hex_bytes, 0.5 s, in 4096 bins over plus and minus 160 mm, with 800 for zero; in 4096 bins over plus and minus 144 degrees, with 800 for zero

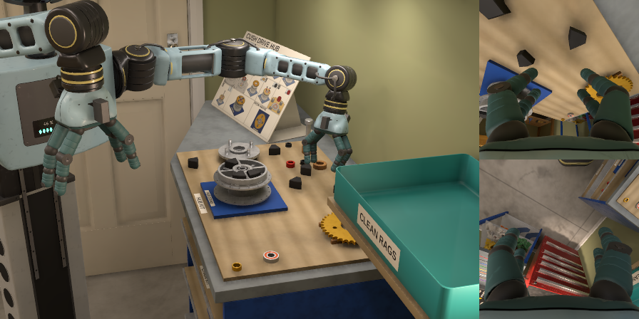R -226 414 876, 0 100 0, 72 0 70, 112, tips 19 -66 131, 19 66 131, -19 66 131, -19 -66 131. L 221 681 1489, -16 97 -20, 81 1 -59, 61, tips 18 39 131, 19 -39 131, -19 -38 131, -19 38 131. Base. Camera 785, 0 41 91, 100 0 0

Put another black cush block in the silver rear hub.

7FF7FC7FE8008008000008008008008008008008008008008008008008DD8B89687FD8117EE715800800800800800800800800800800800800800800800
